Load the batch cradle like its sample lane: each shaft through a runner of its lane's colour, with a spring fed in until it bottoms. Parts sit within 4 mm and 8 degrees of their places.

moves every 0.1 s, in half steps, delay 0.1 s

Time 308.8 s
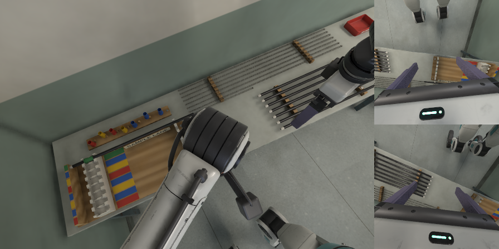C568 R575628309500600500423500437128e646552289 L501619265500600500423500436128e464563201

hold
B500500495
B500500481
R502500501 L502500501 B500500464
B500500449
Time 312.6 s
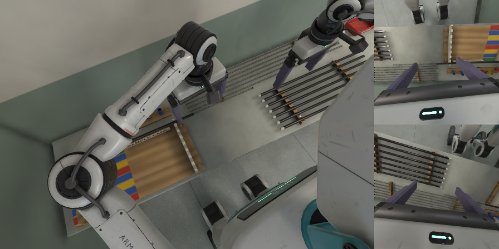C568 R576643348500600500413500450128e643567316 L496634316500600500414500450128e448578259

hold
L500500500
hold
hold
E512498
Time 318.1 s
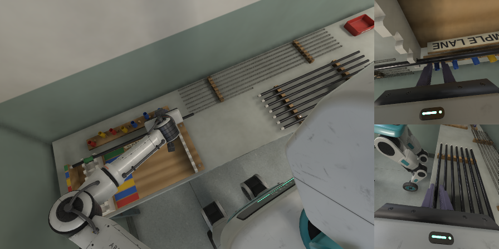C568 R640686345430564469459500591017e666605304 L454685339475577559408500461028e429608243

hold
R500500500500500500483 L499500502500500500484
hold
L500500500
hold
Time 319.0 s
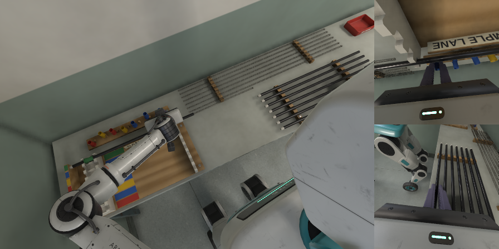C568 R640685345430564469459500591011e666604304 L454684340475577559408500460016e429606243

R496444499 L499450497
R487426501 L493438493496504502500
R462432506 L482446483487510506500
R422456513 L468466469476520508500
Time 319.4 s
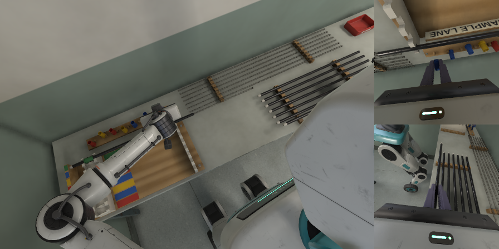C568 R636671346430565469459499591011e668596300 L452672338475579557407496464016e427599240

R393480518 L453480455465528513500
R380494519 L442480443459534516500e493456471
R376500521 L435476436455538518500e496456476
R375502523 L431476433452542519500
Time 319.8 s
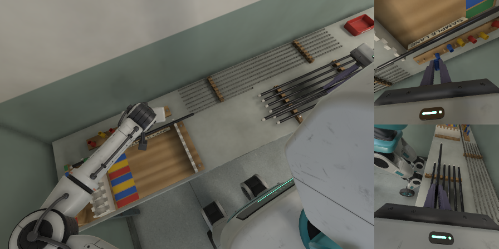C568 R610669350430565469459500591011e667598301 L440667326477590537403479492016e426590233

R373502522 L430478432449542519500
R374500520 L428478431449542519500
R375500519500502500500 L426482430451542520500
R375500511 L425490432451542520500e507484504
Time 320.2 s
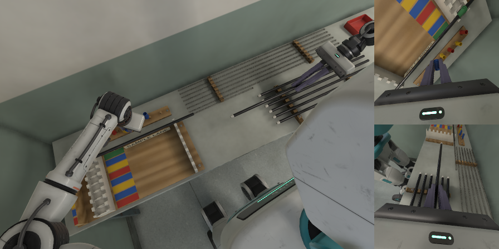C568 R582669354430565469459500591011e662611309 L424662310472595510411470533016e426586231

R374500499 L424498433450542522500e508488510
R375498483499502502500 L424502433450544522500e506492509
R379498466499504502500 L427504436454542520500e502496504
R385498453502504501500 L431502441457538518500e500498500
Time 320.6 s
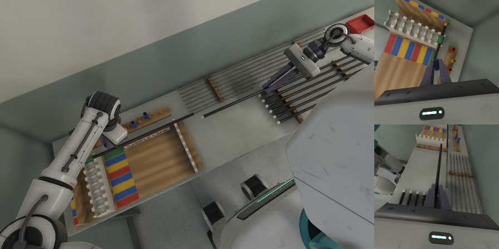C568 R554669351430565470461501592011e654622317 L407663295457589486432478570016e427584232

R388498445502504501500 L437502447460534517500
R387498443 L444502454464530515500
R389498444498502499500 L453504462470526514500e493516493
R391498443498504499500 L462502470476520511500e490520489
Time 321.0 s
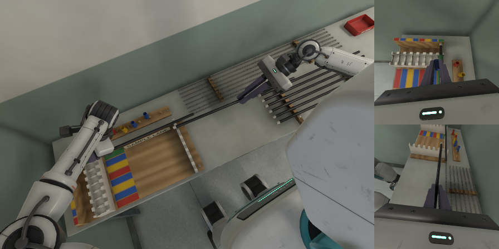C568 R529668338430565472463500593011e643629324 L394663285443578475452493588016e426585231

R403496448 L472508477481514507500e494514494
R420496457 L483520486488510504500e499508502
R440498470500502500500 L492528495e498514503
R462500482 L498528499499502502500e496520502
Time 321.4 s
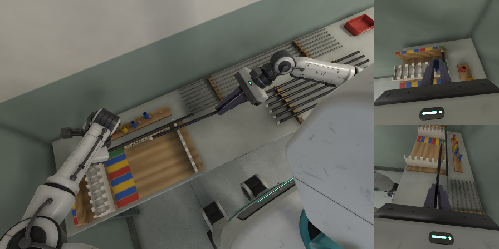C568 R510668329430566473465500593011e630634329 L390667282438573472460500592016e425589231

R481500490 L500518500
L500508500
hold
hold
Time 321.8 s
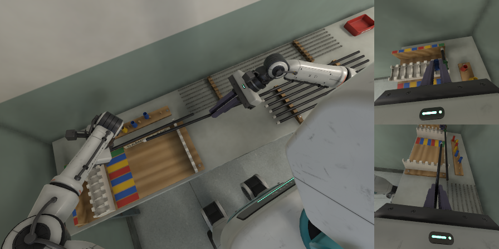C568 R508668328429566473465500594011e628634330 L390669281437573473460500592016e425591231

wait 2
L500502500
L500504500
L500508500
L498510499
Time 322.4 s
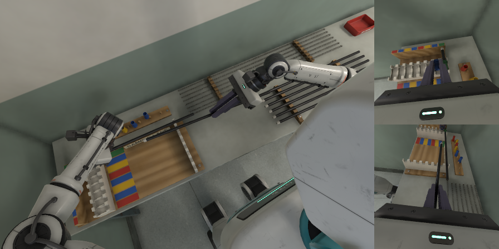C568 R508668328429566473465500594011e628634330 L390670281437573473460500592016e425591231

L498510499499500504500
L500506500496500509500
L502504501494500513500
L502504501493500514500
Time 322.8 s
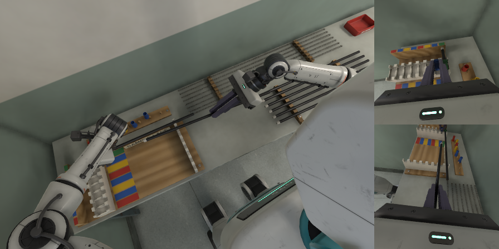C568 R508668328429566473465500594011e628634330 L390672281433568471460500592016e426592234

L502506501496500509500
L502508501499500504500
L501508498499500502500
L500508500
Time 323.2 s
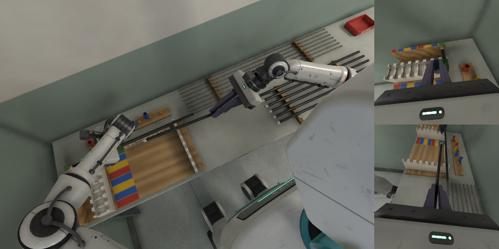C568 R508668328429566473465500594011e628634330 L390674281430564469460500592016e427594237

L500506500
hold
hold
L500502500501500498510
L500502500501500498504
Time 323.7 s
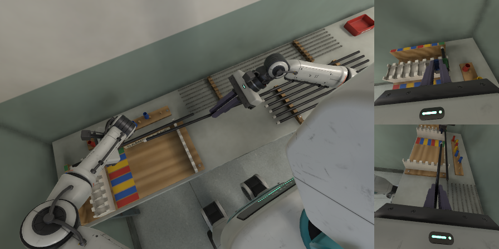C568 R508668328429566473465500594011e628634330 L390674281430564469460500592016e427594237

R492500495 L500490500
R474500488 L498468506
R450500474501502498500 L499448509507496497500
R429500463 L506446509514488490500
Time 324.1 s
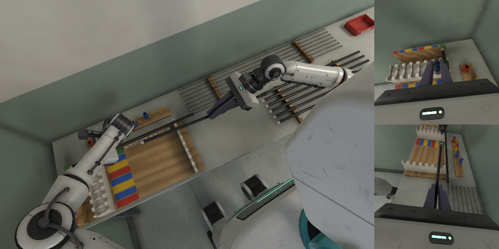C568 R502668325430566474465500594000e623635331 L390668282431566470459499591020e426591235

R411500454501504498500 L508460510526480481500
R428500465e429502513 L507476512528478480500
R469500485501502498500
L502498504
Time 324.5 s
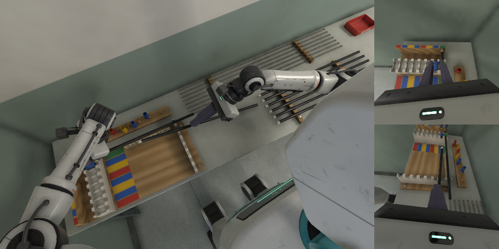C568 R488668317430567475467500594000e609637334 L391662284443578473447491584020e425589230

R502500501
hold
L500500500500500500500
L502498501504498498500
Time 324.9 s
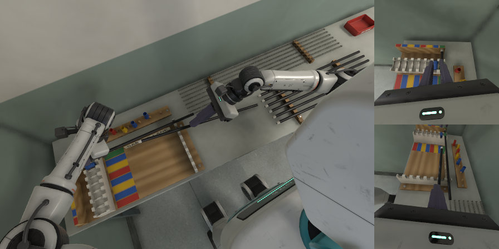C568 R488668317430567475467500594000e609637334 L392662284443577473447491584020e425589230

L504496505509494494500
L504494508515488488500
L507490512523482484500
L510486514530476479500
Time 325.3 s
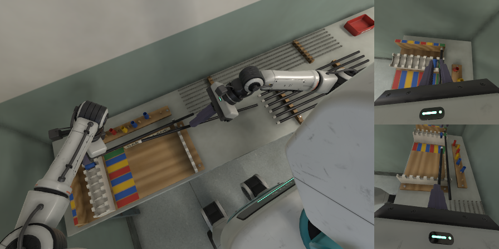C568 R488668317430567475467500594000e609637334 L393661286452585477439486578020e424589227

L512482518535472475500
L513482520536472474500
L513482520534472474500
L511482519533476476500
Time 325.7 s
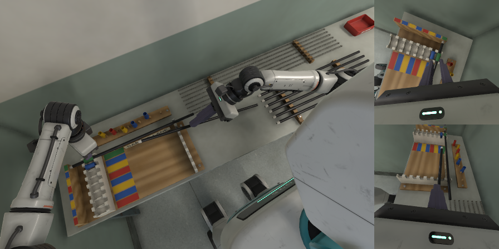C568 R488668317430567475467500594000e609637334 L396657290473596494421481558020e421590219

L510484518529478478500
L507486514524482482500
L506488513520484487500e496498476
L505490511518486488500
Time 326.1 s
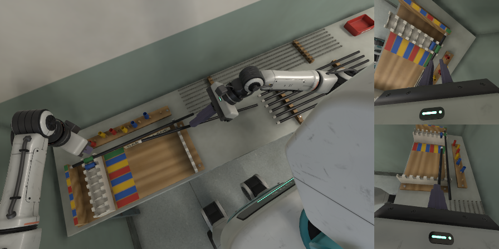C568 R488668317430567475467500594000e609636334 L397653293486599510411483542020e420590213

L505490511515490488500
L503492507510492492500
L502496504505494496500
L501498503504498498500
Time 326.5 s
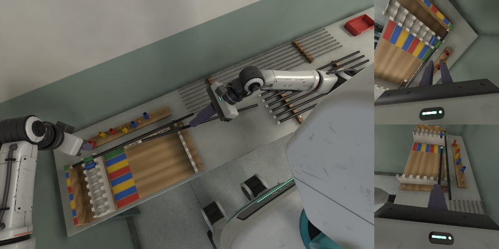C568 R488668317430567475467500594000e609636334 L398652295492598517407486534020e420591210

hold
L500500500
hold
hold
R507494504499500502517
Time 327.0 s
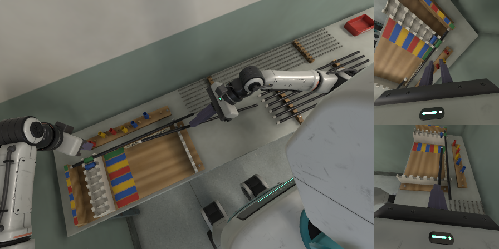C568 R488668317430567475467500594000e609636334 L398651295492598518407486534020e419591210

R516488508498500506500
R532490516496498514500
R547494526492496519500
R552494530491496521500
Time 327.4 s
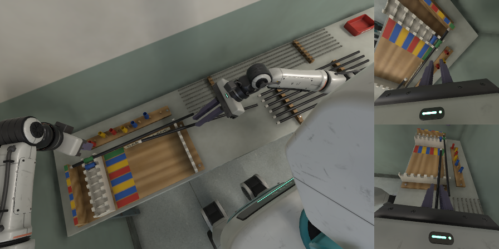C568 R495666321425560472466500594017e619638331 L398652295492598518407486534020e419591210

R549496527494496520500
R537510520496498514500
R523524513496500509500
R510526507
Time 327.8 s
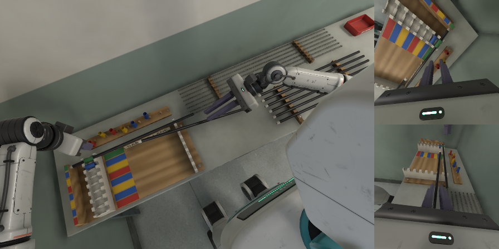C568 R503668326419549469464500593017e630640326 L398651295492598518407486534020e419591210

R502520501
R498510499
hold
hold
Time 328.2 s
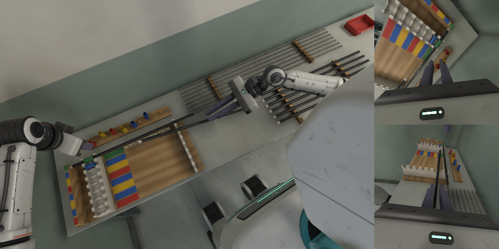C568 R503670326419549469464500593017e630641325 L398651295492598518407486534020e419591210

hold
R500500500
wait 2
R498514499500498500500
R497528501
R496530499
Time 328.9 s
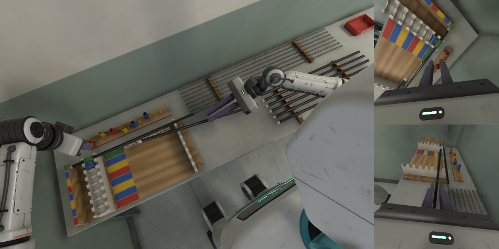C568 R503673326419549468463500593017e630643325 L398651295492598518407486534020e419591210

R497526498
R497522498
R497518498
R498510499
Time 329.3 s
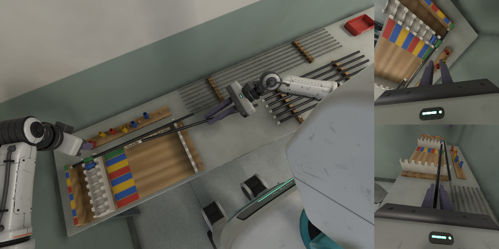C568 R502678325419549468463500593017e629645324 L398651295492598518407486534020e419591210

hold
hold
R499500502500500500483
hold
R500500500
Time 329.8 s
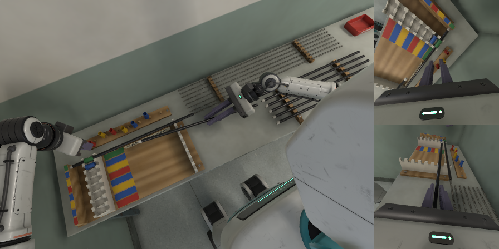C568 R502679326419549468463500593017e628645324 L398651295492598518407486534020e419591210

hold
hold
hold
R500496500
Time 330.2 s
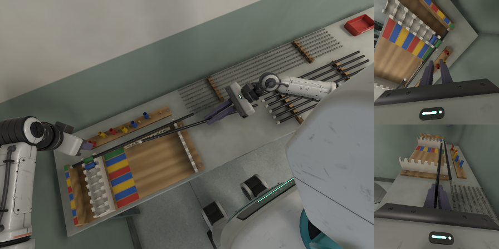C568 R502679325419549468464500593011e629645324 L398651295492598518407486534020e419591210

R498482499501500498500
R492466497502500494500
R477456487507500483500
R459452478509502475500
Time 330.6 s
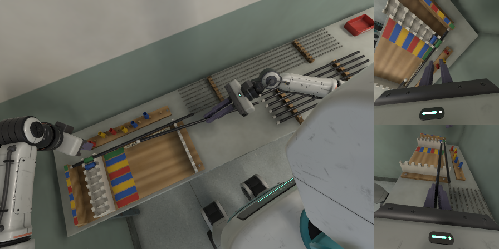C568 R500673324422555469464500593011e625641328 L398651295492598518407486534020e419591210

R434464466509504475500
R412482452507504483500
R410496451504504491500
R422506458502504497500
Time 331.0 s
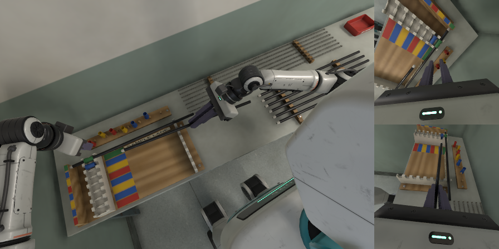C568 R483668315431568475466500594011e603637334 L398652295492598518407486534020e419591210

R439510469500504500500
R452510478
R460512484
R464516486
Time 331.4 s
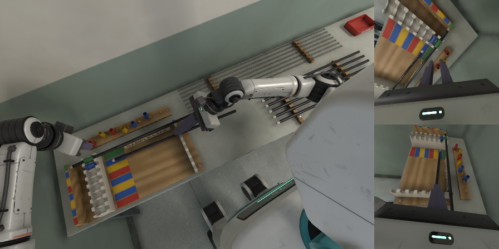C568 R471670310430568476468500595000e591638333 L398651295492598518407486534020e419591210

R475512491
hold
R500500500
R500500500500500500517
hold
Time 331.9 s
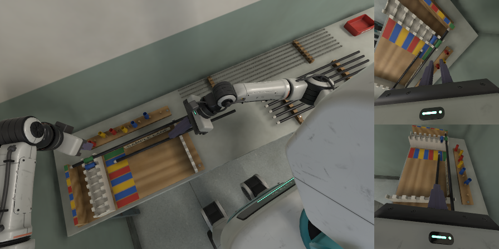C568 R468672308430568476468500595000e588639332 L398651295492598518407486534020e420591210

hold
hold
hold
hold
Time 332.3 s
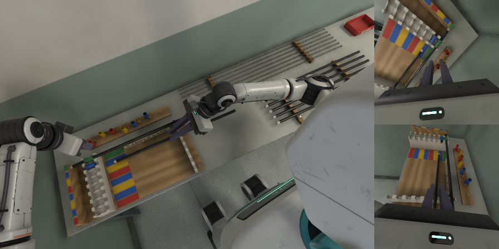C568 R467672308430568476468500595017e588639332 L398651295492598518407486534020e419591210

hold
R498500499501500496500
R497502498504500491500
R496504499506498487500
R497506501505498489500
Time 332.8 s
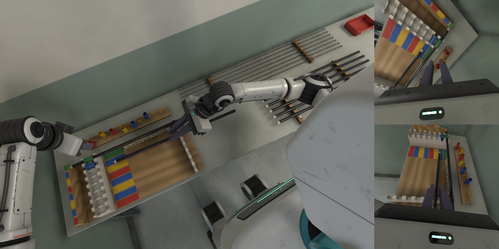C568 R467672308435572478467500594017e584637333 L398652295492598518407486534020e419591210

R498514499503498492500
R502520501
R503520499
R502518501
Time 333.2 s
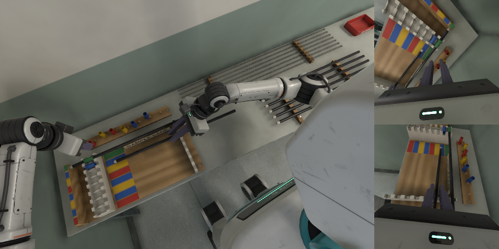C568 R467676308437575478466500594017e583637332 L398651295492598518407486534020e419591210

R502510501
hold
hold
R500502500500500500483
hold
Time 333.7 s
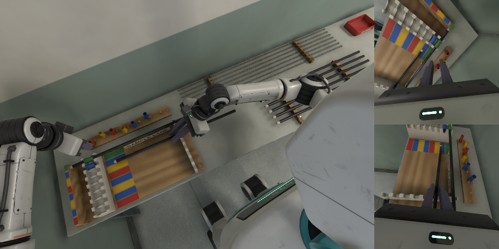C568 R467677308437575478466500594017e583638332 L398651295492598518407486534020e419591210

R500500500
hold
hold
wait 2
R496488499498502503500
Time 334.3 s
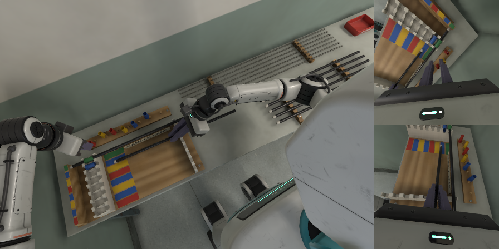C568 R467677308437575478466500594011e583638332 L398651295492598518407486534020e419591210

R491474499496502509500
R482474495497502512500
R471480490495502511500
R467490488
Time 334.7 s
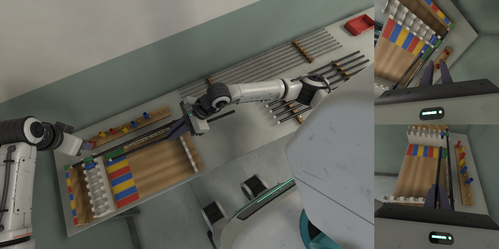C568 R464673307432570477468500595011e583639331 L398651295492598518407486534020e419591210

R473498490499500504500
R486502493
hold
hold
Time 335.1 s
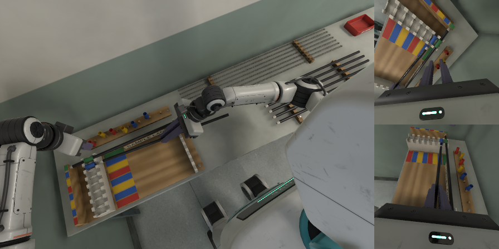C568 R459672305430568477468500595011e580639330 L398651295492598518407486534020e419591210

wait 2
R494500498
R488502497
R483502496
R483500496
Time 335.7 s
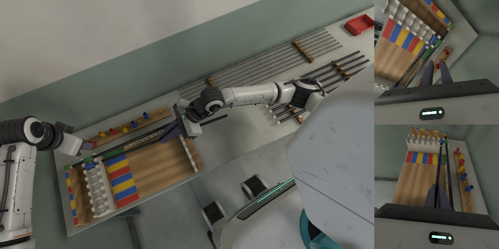C568 R458673305431568477468500595011e578639330 L398652295492598518407486534020e419591210

R483500496
R485500497
R486500500499498502500
R485504505498496503500
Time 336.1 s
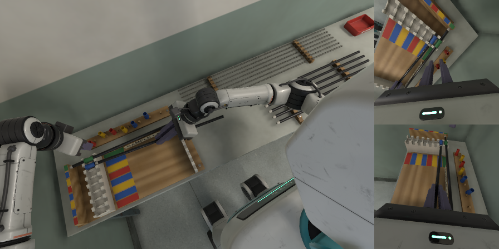C568 R454673304431568476467500595011e574639329 L398651295492598518407486534020e419591210

R485508512498494506500
R486510517498490506500
R488508514499492504500
R487508508499496504500
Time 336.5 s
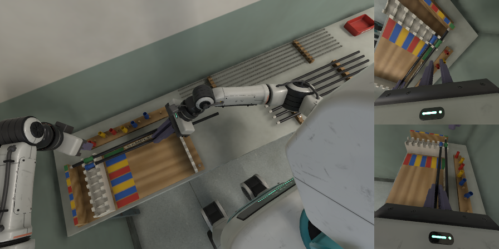C568 R451674307430565471462500592011e573640327 L398651295492598518407486534020e419591210

R484506499499498502500
R478498490
R470496487
R464496486
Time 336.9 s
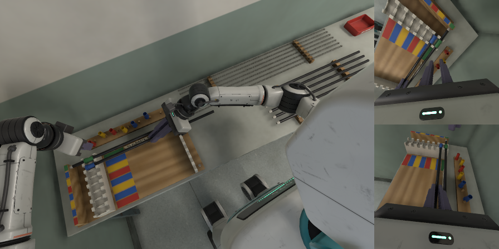C568 R447675306430564469460500592011e568639325 L398652295492598518407486534020e419591210

R462500485
R462502482
R463506483
R467508485
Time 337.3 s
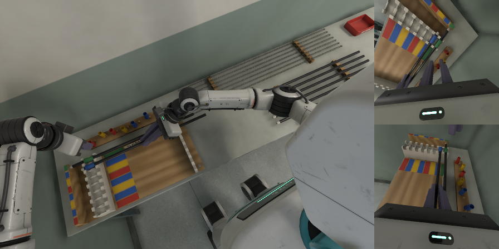C568 R438675302430564469460500592011e559638321 L398651295492598518407486534020e419591210

R472506489
R478502490
R484500492
R487500494
